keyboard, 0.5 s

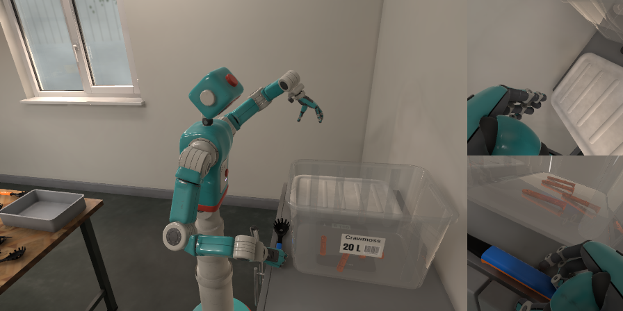R 99 673 706, 16 79 59, 97 -1 -24, 21, tips 10 9 82, 11 52 83, 4 29 49, -7 27 43, -14 26 39. L 263 348 1052, 0 100 0, -97 0 25, 63, tips 10 8 81, 14 -69 82, 2 -69 83, -9 -70 80, -18 -67 68. Camera 681, -2 41 91, 100 5 0

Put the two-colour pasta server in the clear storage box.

R> d1 r7 s1 x7 thumb 0 5 0 index -1 -4 0 L> d1 s1
